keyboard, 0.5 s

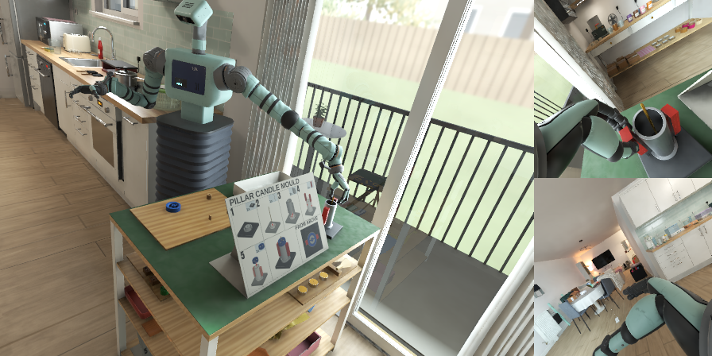R -750 393 1439, 34 20 -92, -94 -3 -35, 81, tips 13 -10 103, 18 89 104, 3 90 105. L 384 601 1179, -20 97 -15, -84 -10 53, 17, tips 14 -23 105, 20 -52 105, 5 -53 105. Base. Camera 723, 7 42 91, 99 -16 0

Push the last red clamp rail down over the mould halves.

L> f18 x15
